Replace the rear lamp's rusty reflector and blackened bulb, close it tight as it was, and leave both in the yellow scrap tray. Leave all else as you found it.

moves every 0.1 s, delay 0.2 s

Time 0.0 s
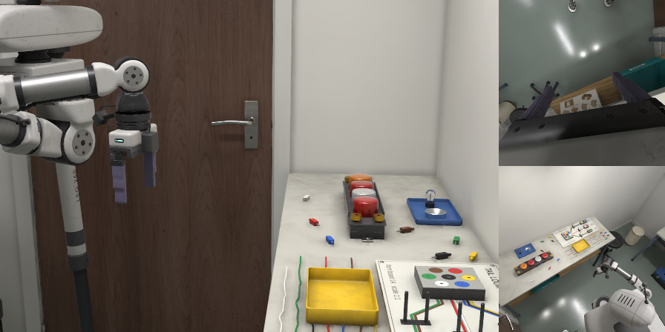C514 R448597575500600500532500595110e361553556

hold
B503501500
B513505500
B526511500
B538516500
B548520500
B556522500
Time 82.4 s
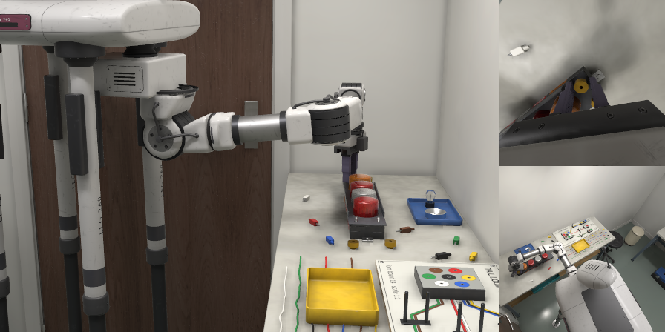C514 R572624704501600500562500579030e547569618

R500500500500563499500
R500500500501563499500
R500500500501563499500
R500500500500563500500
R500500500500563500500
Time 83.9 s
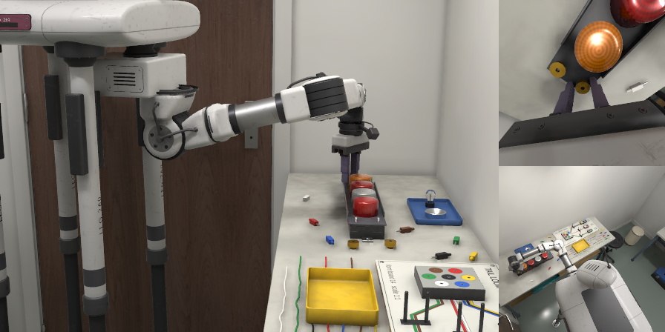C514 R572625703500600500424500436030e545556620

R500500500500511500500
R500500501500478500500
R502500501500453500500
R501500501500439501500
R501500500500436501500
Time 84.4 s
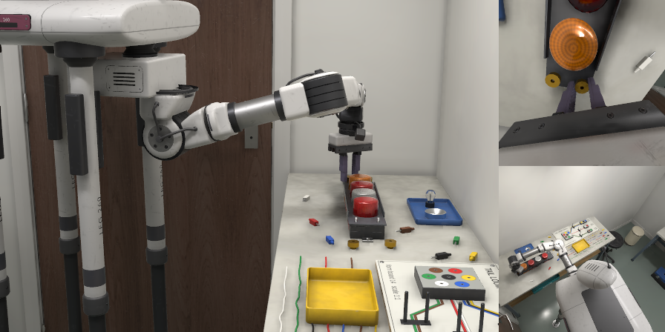C514 R572625703500600500411500455023e544554620

R501500500500436501500
R501500500500436501500
R501500500499435501500
R501500500499436501500
R501500500499437501500e502512499
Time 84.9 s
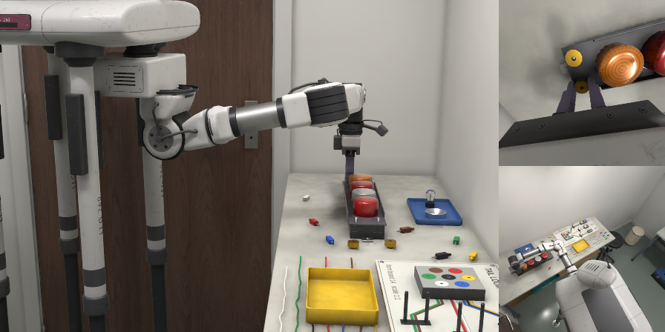C514 R572624703500600500489500401023e545560619

R501500500499437501500
R501500500499436500500
R501500500500436500500
R501500500500437500500
R501500500500437501500
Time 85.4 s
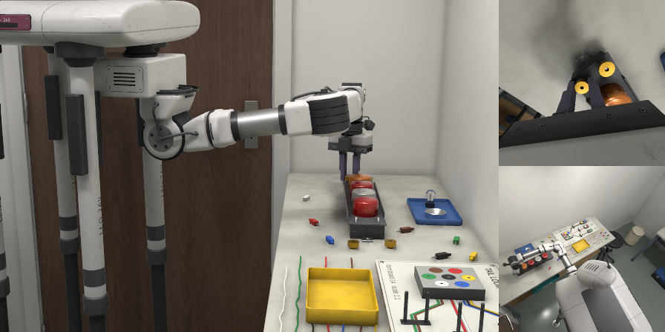C514 R572624704500600500590500457023e546565619

R501500500499437501500
R501500500499437501500
R501500500500437501500
R501500500500437501500
R501500500500437501500
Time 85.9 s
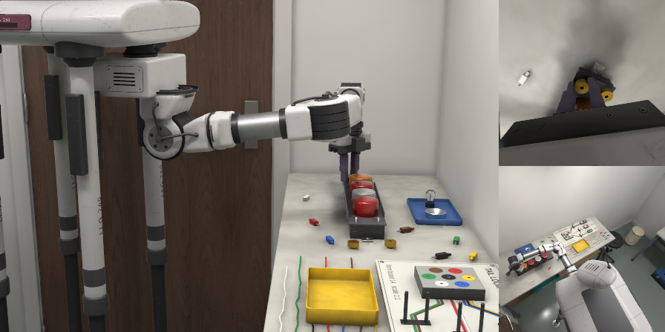C514 R572624704501600500578500562023e547567618

R502500500499437501500e501510500
R502500500499437501500
R502500500499437501500
R501500501499437501500
R501500501500441500510
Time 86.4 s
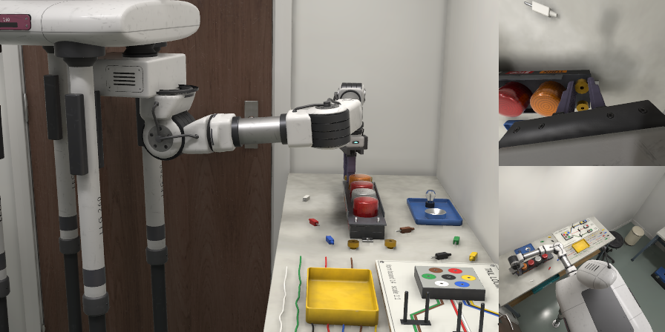C514 R572624703500600501478499598023e547571618

R501500501500461500507
R501500501500484500500
R501500501500497500500
hold
hold
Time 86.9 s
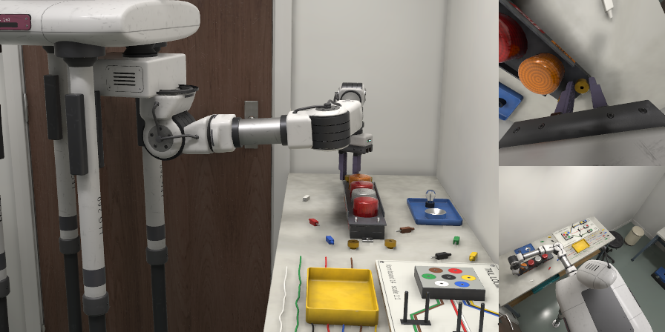C514 R572624704500600500422499562030e547572618

hold
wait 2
R500500500500525500500
R500500500500549499500
R501500500500562499500
R500500500500563499500
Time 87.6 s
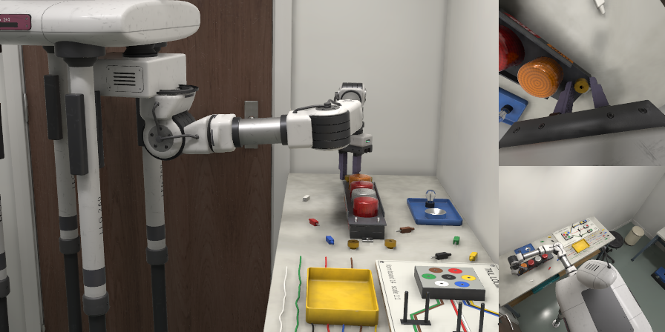C514 R572624704500600501437499578030e547572618

R500500500500563499500
R500500500500563499500
R500500500501563499500e500499500
R500500500501563499500
R500500499501563499500
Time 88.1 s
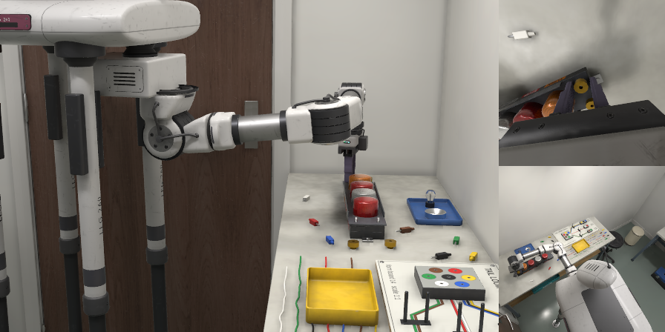C514 R572624704500600500542500591030e547569619

R500500499500563499500
R500500500500563499500
R500500500500563499500
R500500500501563499500
R500499500501563499500
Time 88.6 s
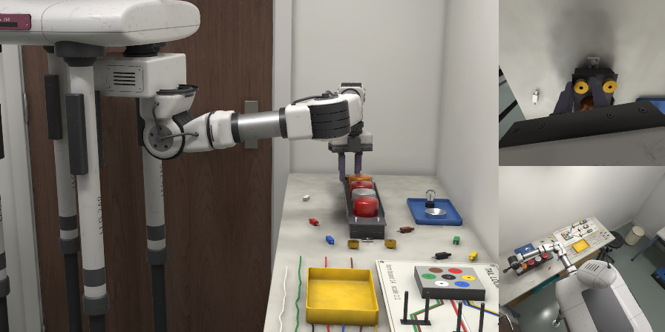C514 R572624704501600499600499502030e547567618

R500500500501563499500
R500500500500563499500
R500500500500563500500
R500499500500563499500
R501500500501563499500
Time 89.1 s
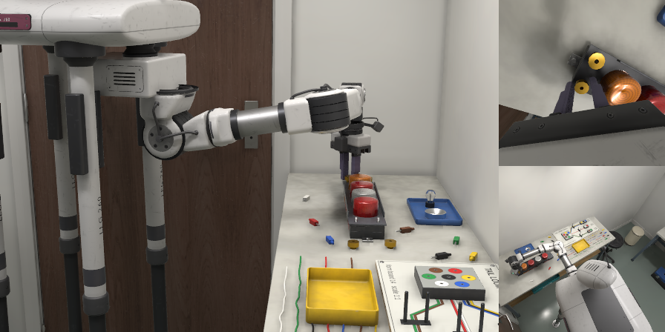C514 R572624704500600499546499411030e546563619

R500500500501563499500
R500500500500563499500
R500500500500563499500
R500499500501563499500
R500500500501559500470
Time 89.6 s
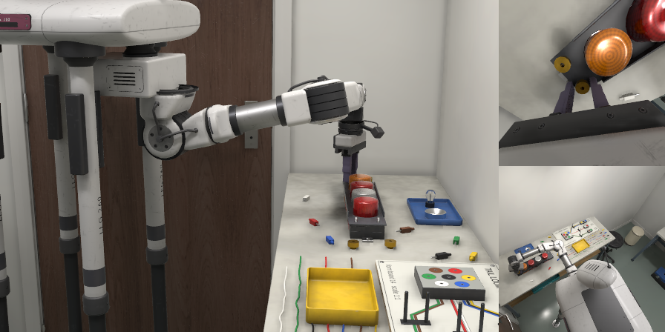C514 R572624704500600499441500420030e545558619

R500499500500538500500
R500500500500511500500
R501500500500478500500
R502500500500452500500
R502500500500439500500e503514497
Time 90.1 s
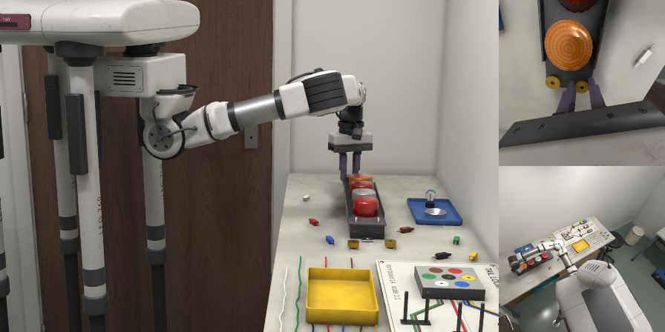C514 R571624703499600500405499470023e544554620

R501500500500436501500
R501500500499436501500
R501500500499436501500
R501500500499435501500
R501500500499435501500
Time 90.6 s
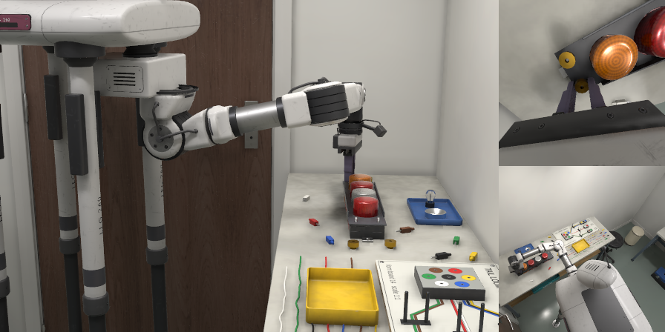C514 R572624703500600500479500402023e545559619

R501500500499436501500
R501500500499436501500
R501500500499435500500
R501501500500435500500
R501501500500436501500e502512500
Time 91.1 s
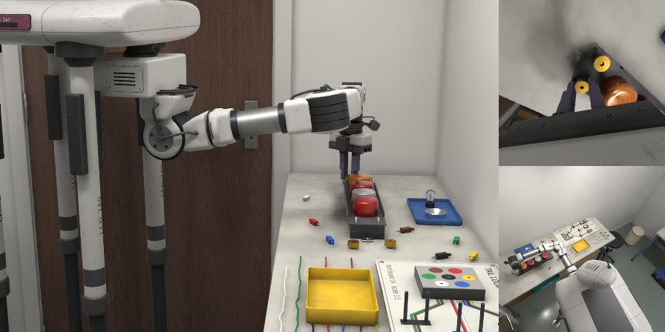C514 R572624704500600500571500430023e546563619

R501501500499437501500
R501501500499436501500
R501501500500436501500
R501501500500436501500
R501501500500437501500
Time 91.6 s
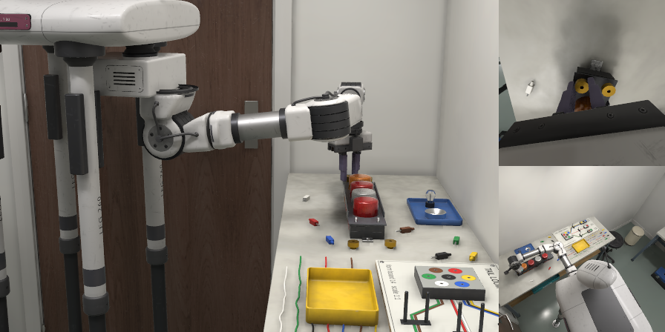C514 R572624704501600500590500544023e547567618

R501501500500436501500
R501501500499436501500
R501501500499436501500
R501501501499437501500e501507502
R501501501499436501500
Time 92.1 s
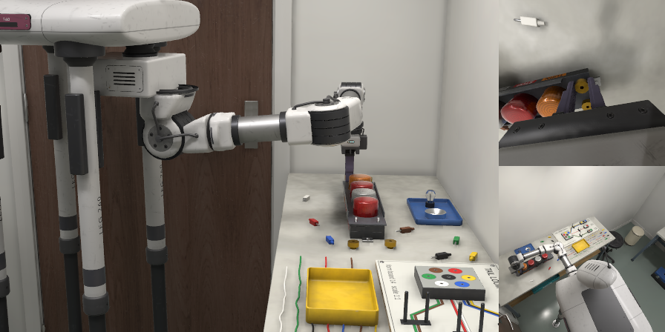C514 R572624703501600501500499600023e547570618

R501501501499440501510
R501501501499461500507
R501501501500483500500
hold
hold
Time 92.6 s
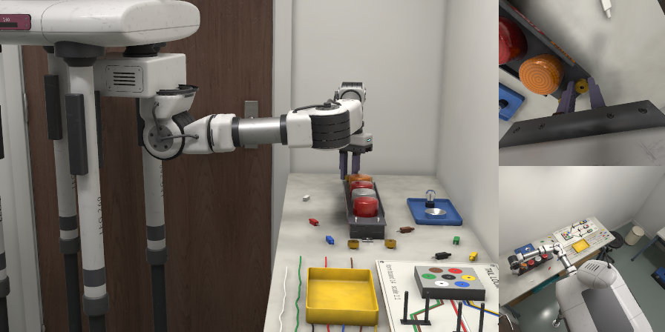C514 R572624703500600500422500562024e547572618

hold
hold
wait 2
R500500500500525500500
R500500500500550499500
R500500500500562499500
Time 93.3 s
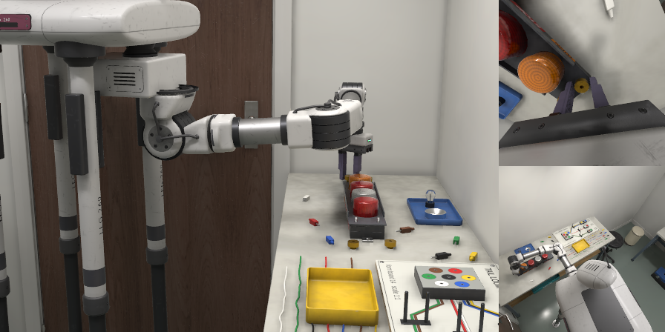C514 R572624704500600500422500563030e547572618

R500500499500563499500e500499500
R501500499500563499500
R500500500501563499500
R500499500501563499500
R500500500500563499500
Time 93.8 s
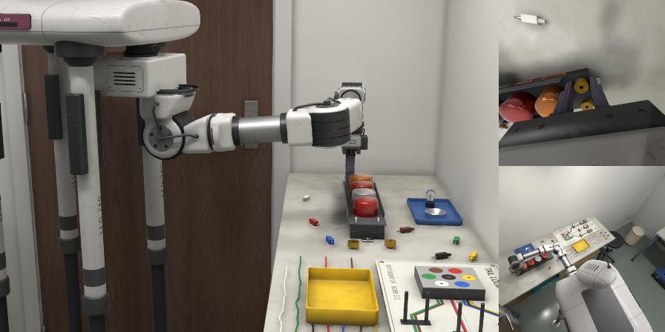C514 R572624704500600500520500598030e547571618

R500500500500563499500
R500500500501563499500
R500500500501563499500
R500500500500563499500
R500500500500563499500
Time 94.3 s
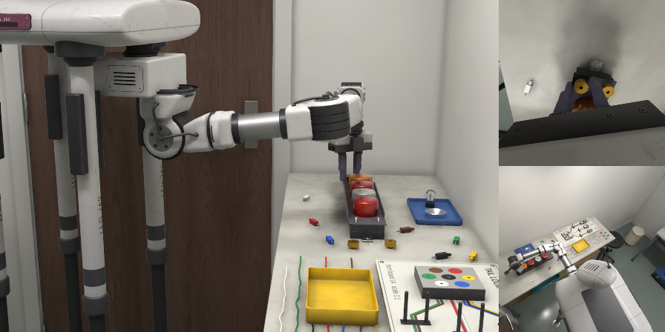C514 R572624704501600500597499525030e547568618

R500499500501563499500
R500500499501563499500
R500500500501563499500
R500500500500563499500
R500499500500563500500
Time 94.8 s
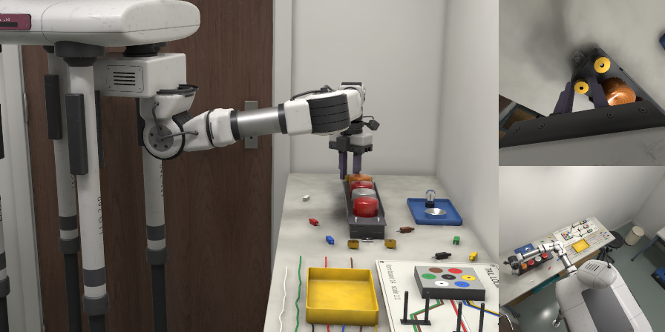C514 R572624703501600500565499424030e546564619

R500500500501563500500
R500500500501563499500
R500500500500563499500
R500500500500563499500
R500499500500563499500e498491502
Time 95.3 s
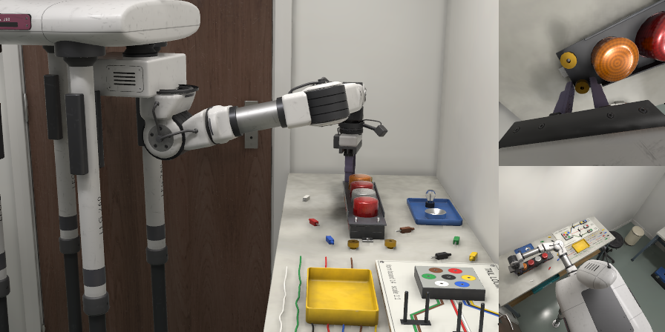C514 R572624703500600500461500408030e545559619

R500500500500559499470
R500500500501538500500
R500500500500511500500
R502500500500478500500
R502499500500452501500
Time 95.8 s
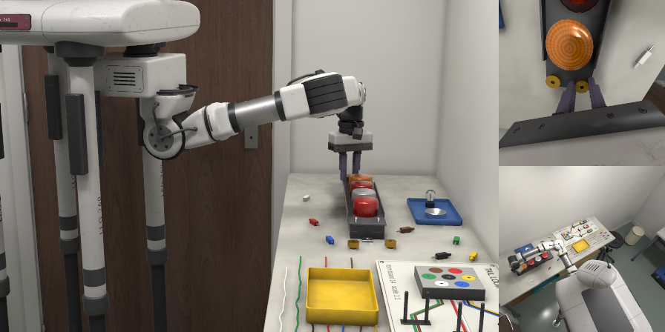C514 R571624704500600500404500472024e544555620

R502499500500439501500
R502499500500436501500
R502499500500436501500
R502498500499436501500
R501498500499436500500
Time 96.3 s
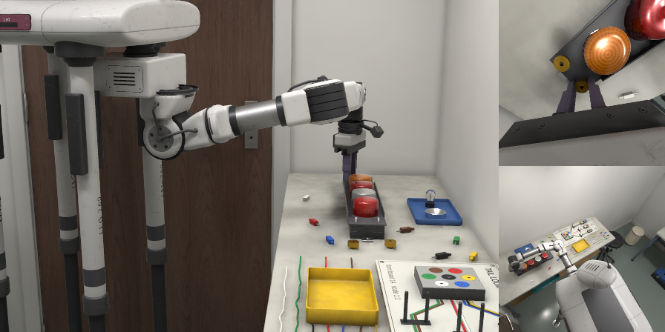C514 R572624704500600500459500409023e545558619

R501498500499436500500
R501498500499436500500e502511500
R501498500499436501500
R501498500499436501500
R501498500500436501500
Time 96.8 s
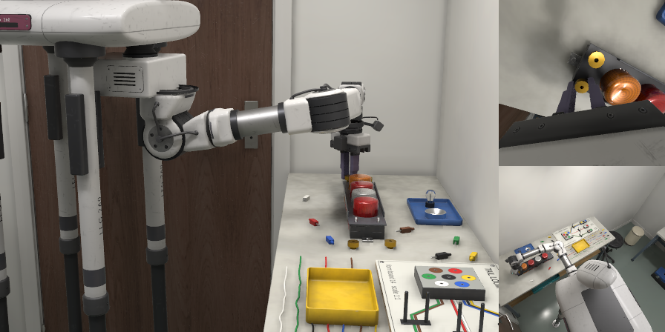C514 R572624703500600500564500423023e546563619

R501498500500436500500
R501498500500436500500
R501498500500437501500
R501498500500437501500
R501499500500436501500
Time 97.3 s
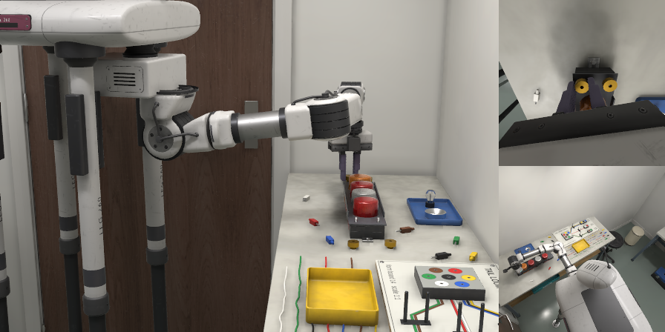C514 R572624703501600500597499524023e547567618

R501499501500436501500
R501499501499437501500
R501499500499437501500e501507501
R501499500499436501500
R501500500500436501500
